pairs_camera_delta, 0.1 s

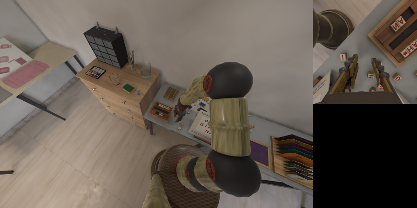R 183 126 939, -1 50 86, -38 -80 46, 38. Base. Camera 960, 0 -50 -86

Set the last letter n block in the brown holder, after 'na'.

position x=+41 y=+20 z=-2 rotation rx=+0.0 ry=-6.4 rz=-11.9 | base forward=+0 left=+0 turn_left=+0.0
